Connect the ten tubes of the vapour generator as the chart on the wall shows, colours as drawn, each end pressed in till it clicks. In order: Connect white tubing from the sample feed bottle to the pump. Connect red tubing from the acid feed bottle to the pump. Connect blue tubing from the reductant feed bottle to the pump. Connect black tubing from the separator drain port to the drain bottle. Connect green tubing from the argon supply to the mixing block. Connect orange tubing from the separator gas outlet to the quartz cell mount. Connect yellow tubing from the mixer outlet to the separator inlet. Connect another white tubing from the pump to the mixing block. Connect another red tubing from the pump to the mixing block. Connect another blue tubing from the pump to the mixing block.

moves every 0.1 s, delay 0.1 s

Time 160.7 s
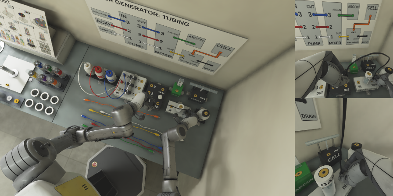C576 R570793300494583556599499512000t517539634i518560636m507549567r489546560e531734184 L515748304556582490482501402000t516462635i517439636m507452568r489453560e408750259

R499505499i507464480
R499506499
R500506499
R500506499
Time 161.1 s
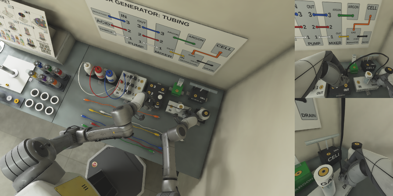C576 R570794300494583556599499512000t517539634i518560636m507549567r489546560e530734185 L515748304556582490482501402000t516462635i517439636m507452568r489453560e408750259

R499506499
hold
R500507499
hold
